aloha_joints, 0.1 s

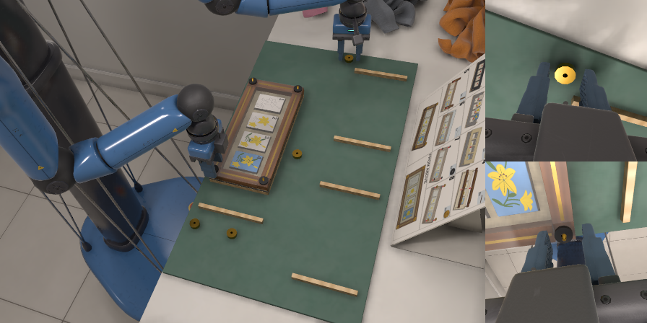R joints -38 -7 114 0 -107 36, 324 -25 75, 0 0 -100, 4 -100 0, 36. L joints 26 28 61 0 -89 74, 545 443 35, 0 0 -100, 98 17 0, 36. Torso joints 741. Base. Camera 724 -620 1074, -27 51 -82, 94 33 -11
[0.455, 0.484, 1.068, 0.000, -1.554, 1.290, 0.39, -0.666, -0.114, 1.982, -0.001, -1.872, 0.624, 0.38, 0.741, 0.000, 0.000, 0.000]

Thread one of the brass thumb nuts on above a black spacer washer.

[0.454, 0.489, 1.033, 0.000, -1.524, 1.291, 0.39, -0.594, -0.112, 2.008, -0.002, -1.899, 0.255, 0.38, 0.741, 0.000, 0.000, 0.000]
